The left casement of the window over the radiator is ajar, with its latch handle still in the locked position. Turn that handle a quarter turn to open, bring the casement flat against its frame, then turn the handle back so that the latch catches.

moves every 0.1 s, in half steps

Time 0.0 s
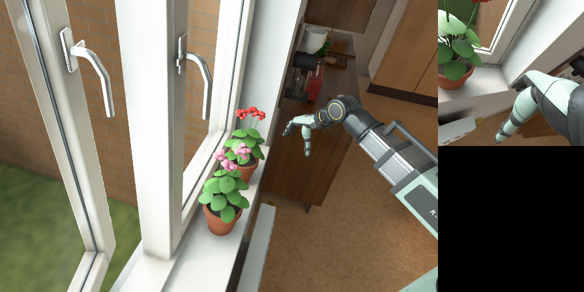C539 R583645452500600500455500589096t515488623i521606624m504606625r487607622e612600408

hold
R503488492501498498500t500503501i500497501m500496500r500496500
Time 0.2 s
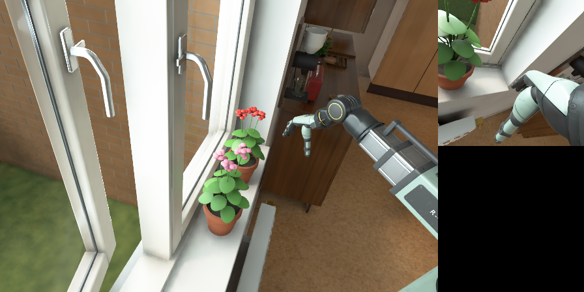C539 R583645452500600500455500589096t515488623i521606624m504606625r487607622e612599408

R505472480504496495500t500507501i500493501m500493500r500493500
R507450458508494490500t500510501i500490501m500490500r500490500
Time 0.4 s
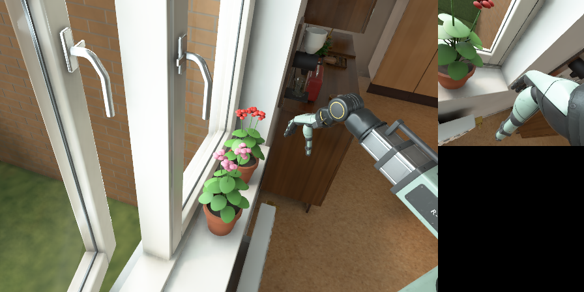C539 R584642450502600501453500588093t515493624i521600626m504601625r488601622e612598407

R506432436513490488500t500511500i500489500m500489500r500490500
R500418415517486483500t500511500i500490500m500489500r500489500
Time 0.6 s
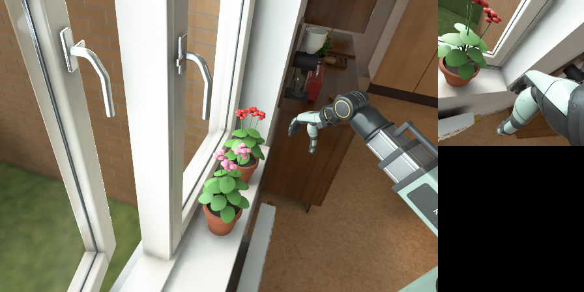C539 R584635444506600506450498587079t515500624i521593625m504594625r488595622e612594401

R494410398520482480500t500511500i500490500m500489500r500489500
R484412384523478478500t500511500i500490500m500489500r500489500
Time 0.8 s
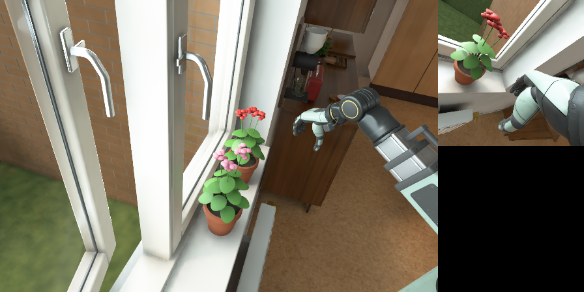C539 R584627434512598514445495583066t515506624i521587626m504588625r488588622e611588391

R474418376524476479500t500511500i500489500m500489500r500489500
R463428372526474480500t500511500i500489500m500489500r500489500
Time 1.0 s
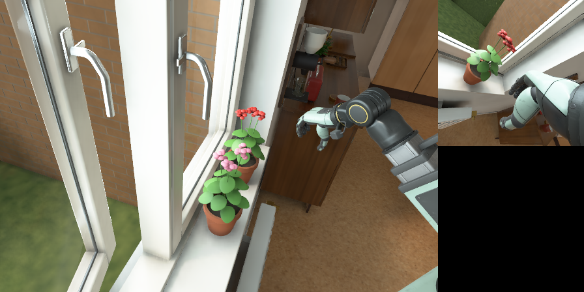C539 R582619423517596523439492578053t515513624i521580626m504581625r488581622e610584379

R450436372526474480500t500510500i500489500m500489500r500489500
R439444372526474480500t500508500i500495500m500495500r500495500
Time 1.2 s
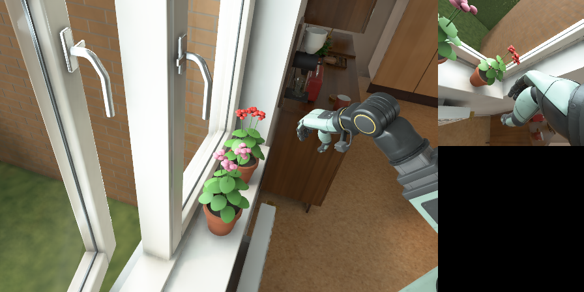C539 R577614411521592533432489572040t515519624i521574626m504574625r488574622e607581368

R430450373526474482500t500502500i500496500m500496500r500496500
R423454377525472483500t500502500
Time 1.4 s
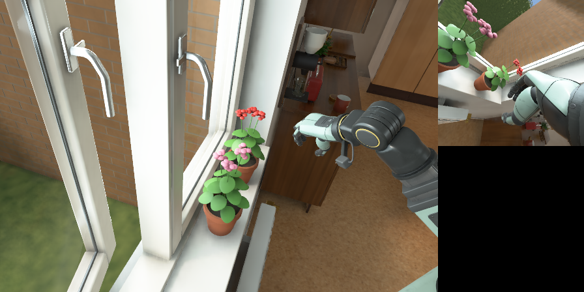C539 R571609400523588543425487565037t515521624i521572626m504573625r488573622e603580356

R417456381527472484500t501507499i500494499m500496499
R412458384527474484500t500501500i500499500m500499500
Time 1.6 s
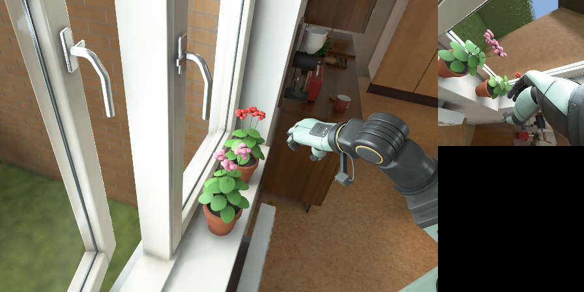C539 R564605389523582552419486557031t515524624i521569625m504571625r488572622e598578346

R407460386526474486500
R403460391524474487500
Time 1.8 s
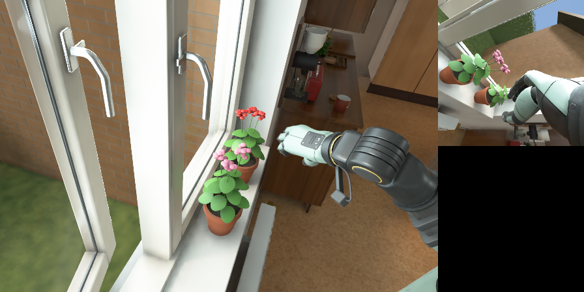C539 R555601379522576561415485550033t515523624i521570625m504571625r488572622e592577337

R399460396524474487500t500499500
R396460399524474487500i500501500
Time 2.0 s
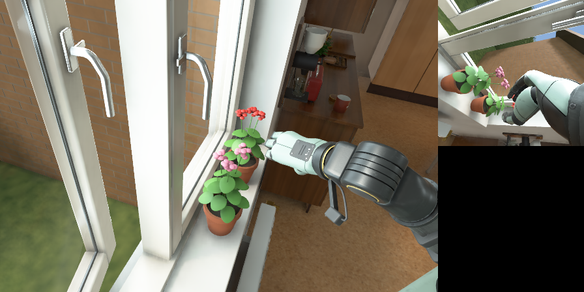C539 R546597370520570568410485542034t515522624i521571626m504571625r488572622e586576328

R393458402526476488500
R391456406525476490500
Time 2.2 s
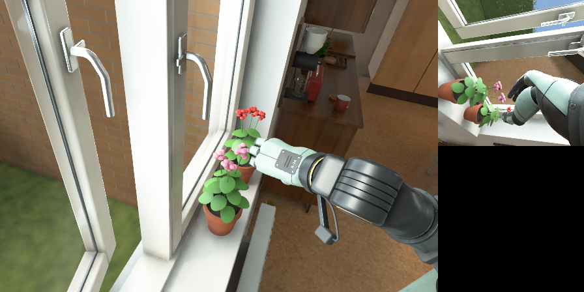C539 R536593361517563575407485533034t515522624i521571626m504571625r488572622e579574320

R389456412525476490500
R387456417525476490500
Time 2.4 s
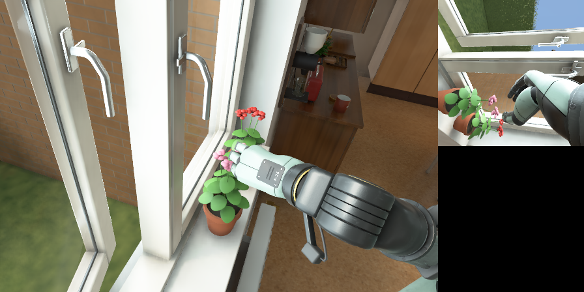C539 R526589353513557581404486525034t515522624i521571626m504571625r488572622e571572312

R385452423525476490500
R384450427525478490500
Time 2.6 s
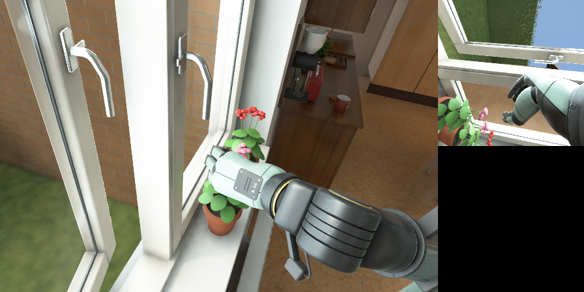C539 R515584345509549587402488517034t515522624i521571626m504571625r488572622e563571305

R382448432524478492500
R379446440526478492500
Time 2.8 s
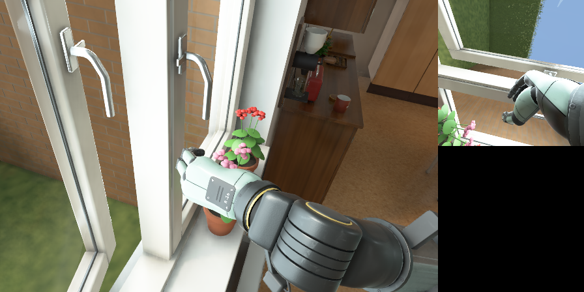C539 R504579339504542591401489510034t515522624i521571626m504571625r488572622e554568299

R378444450529478491500
R375442464531478492500
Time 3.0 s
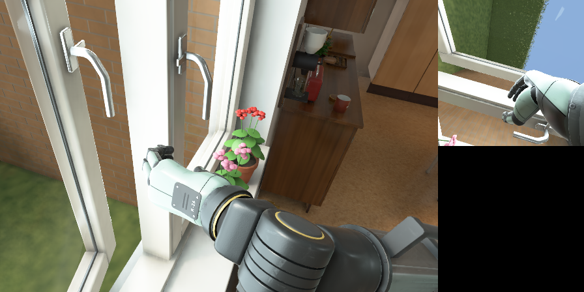C539 R492574334499533594400492502034t515522624i521571626m504571625r488572622e545566294

R374438478533480491500
R381442500534482493500
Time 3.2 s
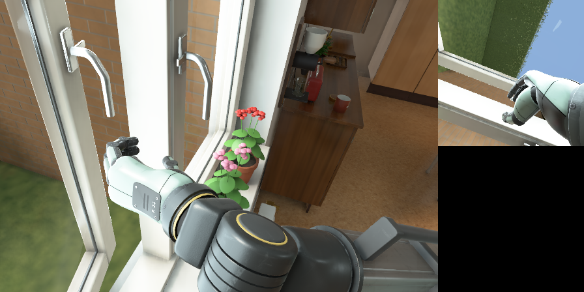C539 R480568332494523597400495496034t515522624i521571626m504571625r488572622e536564292

R396450524534484493500
R420462546531488496500
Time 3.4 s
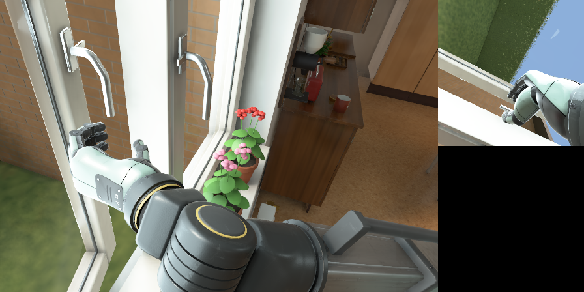C539 R470563334490513599400498490034t515522624i521571626m504571625r488572622e527563292

R445474559527492497500
R468484561520496499500
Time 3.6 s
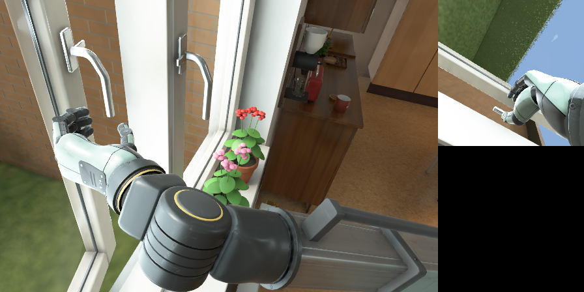C539 R465561339488505599401499488034t515522624i521571626m504571625r488572622e523563296

R485494554513498498500
R495498537508498501500
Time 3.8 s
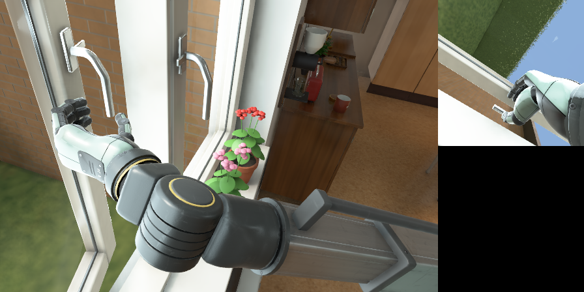C539 R464560344488501599401500488034t515522624i521571626m504571625r488572622e521564300

R500498519
R501498509502500501500
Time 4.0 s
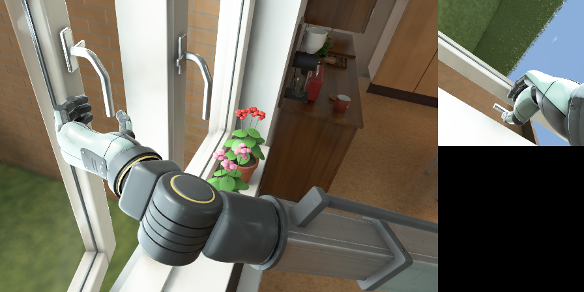C539 R464560345488500599401500488034t515522624i521571626m504571625r488572622e521565302

hold
hold
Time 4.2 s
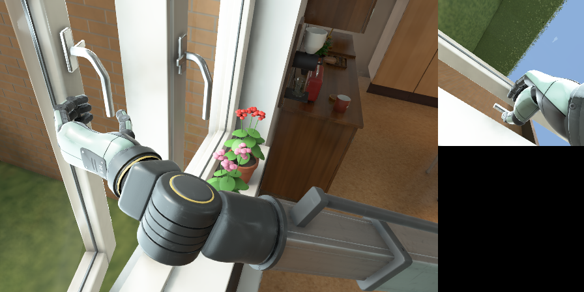C539 R464560345488500599401500488034t515522624i521571626m504571625r488572622e521565302

R501498503
hold
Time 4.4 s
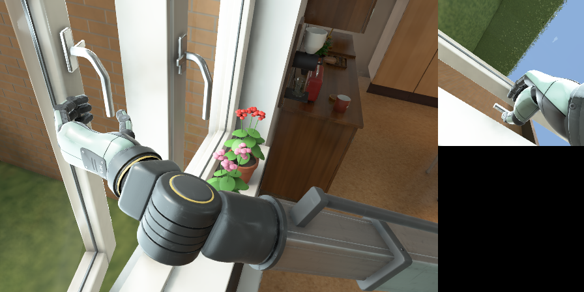C539 R464560345488500599401500488034t515522624i521571626m504571625r488572622e521565302

hold
R502496505
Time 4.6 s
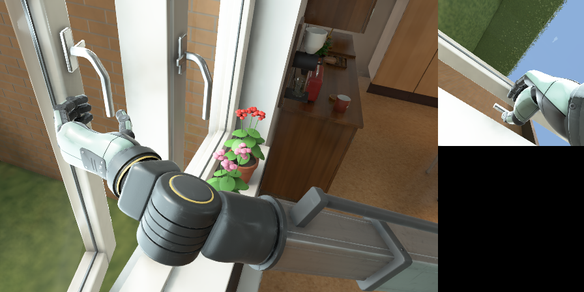C539 R464560345488500599401500488034t515522624i521571626m504571625r488572622e521565302

hold
hold
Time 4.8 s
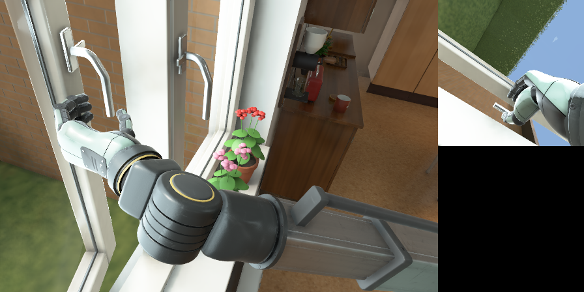C539 R464560345488500599401500488034t515522624i521571626m504571625r488572622e521565303

hold
R500498519
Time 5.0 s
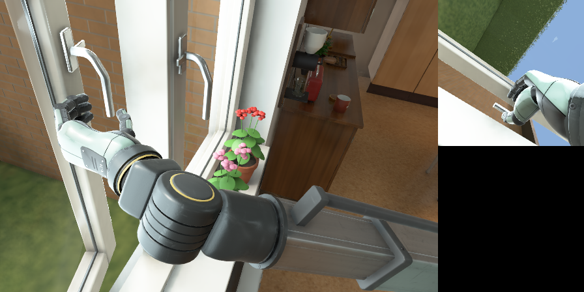C539 R464560346488500599401500488034t515522624i521571626m504571625r488572622e521565303

R497498537t500501500i500498500m500498500r500498500
R498498548t500503500m500499500
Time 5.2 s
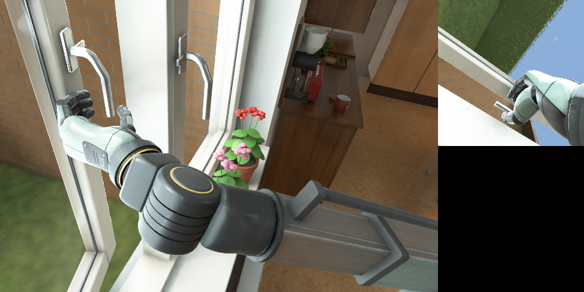C539 R463560349488500599401500488033t515523624i521571626m504570625r488571622e521565305

R498498546t501513497i500492498m500496499r500494500
R499498538t500502500i500497500m500498500r500497500
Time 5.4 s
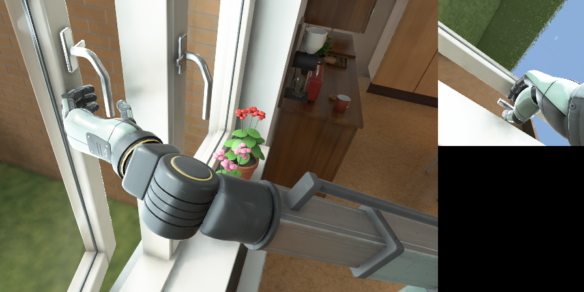C539 R463560353488500599401500488023t516529623i521566625m504569625r488568622e520565308

R499498527t499502500i500496500m500495500r500495500
R500500519t499499502i500498501r500495500
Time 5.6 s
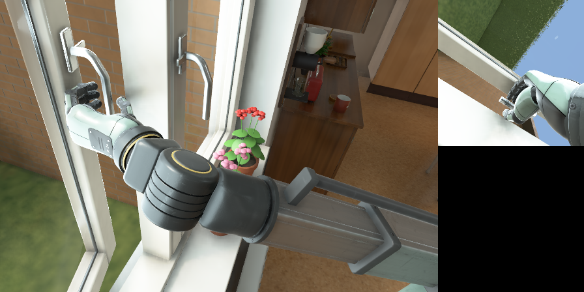C539 R463560355488500599401500488023t515528624i521566625m504566625r488566622e520565310

R502500513i500496500m500495500r500495500
R501498509t500503500i500495500m500495500r500496500
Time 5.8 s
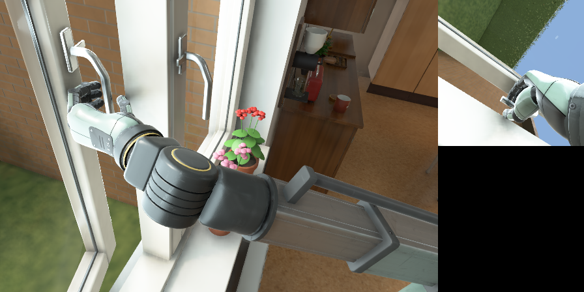C539 R463560356488500599401500488020t515529625i521563625m504564625r488562622e520565311

R502498507t500504499i500498500m500499500
Rt502518494i500491497m500496498
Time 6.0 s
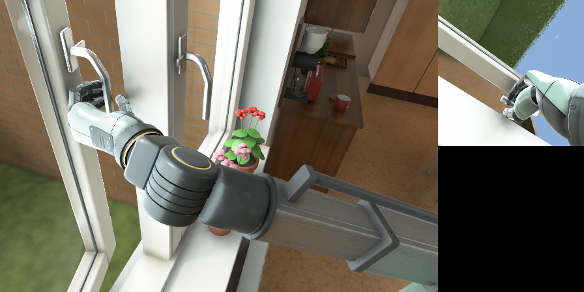C539 R463560356488500599401500488015t515531624i521561625m504562625r488561622e520565312

R501498504t500501500i500499500m500499500r500498500
Rt500500501i500497500m500496500r500495500
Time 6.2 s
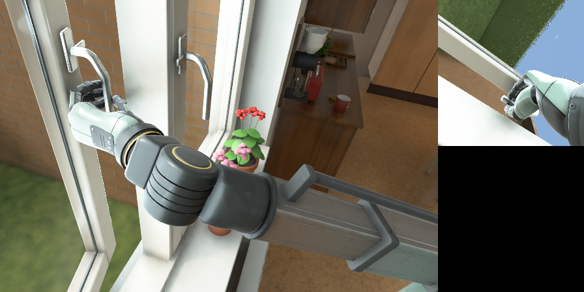C539 R463560356488500599401500488008t516536623i521558624m504560625r488560622e520565312

Rt499493502i500504501m500497501r500495500
Rm500496501r500495500
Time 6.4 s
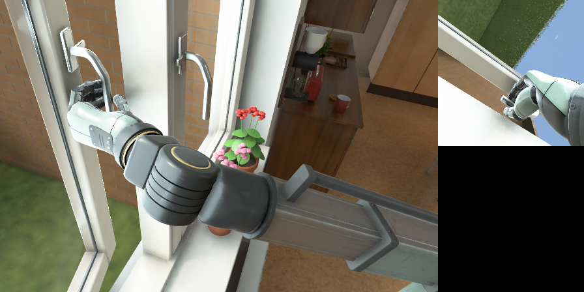C539 R463560356488500599401500488011t515533624i521559625m504558625r487557622e520565312

R503498503m500496500r500499500
Rm500495500
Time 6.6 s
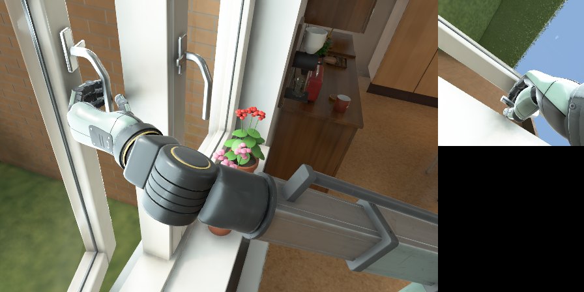C539 R463560356488500599401500488013t515531624i521561625m504556625r487557622e520565312

Ri500501500m500494500r500500499
Rt501505499i500499500m500499499r500498499
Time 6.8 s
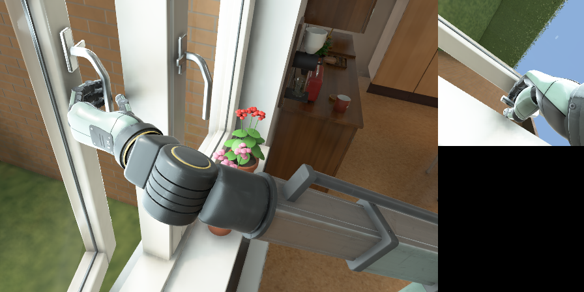C539 R463560356488500599401500488012t515530624i521562625m504554626r487558622e520565312

Rt502520494i499491497m500496497r500496498
Rt504533486i499483493m501492494r501495498
